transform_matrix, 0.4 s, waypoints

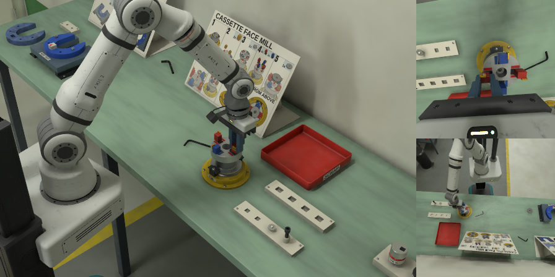R 474 -260 135, 1 -1 -100, 20 98 -1, 19. Camera -615 -1025 1255, 60 48 -64, 63 -78 1
matrix: -0.980 0.201 0.006 0.474 0.201 0.980 -0.012 -0.260 -0.008 -0.010 -1.000 0.135; gripper: 0.019

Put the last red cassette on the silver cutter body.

matrix: -0.980 0.200 0.004 0.474 0.200 0.980 -0.012 -0.260 -0.006 -0.011 -1.000 0.125; gripper: 0.000
